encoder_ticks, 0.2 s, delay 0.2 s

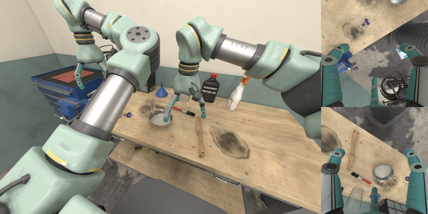R joints 111 -1 -81 79 -116 127 128, 445 84 1132, 0 0 -100, 0 100 0, 142, tips 0 -82 147, 71 41 147, -71 41 147. L joints 117 -8 78 86 -67 -134 53, 418 456 1197, 0 0 -100, -3 -100 0, 128, tips 0 72 147, 62 -36 147, -62 -36 147. Torso joints 347. Camera 107 35 1396, 74 31 -60, 38 -92 0
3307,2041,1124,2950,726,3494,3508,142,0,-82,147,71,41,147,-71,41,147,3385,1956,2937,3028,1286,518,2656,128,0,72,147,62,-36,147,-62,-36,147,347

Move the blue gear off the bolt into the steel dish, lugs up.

3306,2059,1124,2969,727,3495,3508,142,0,-82,147,71,41,147,-71,41,147,3358,1951,2937,3006,1306,507,2537,100,0,62,147,47,-27,147,-47,-27,147,347
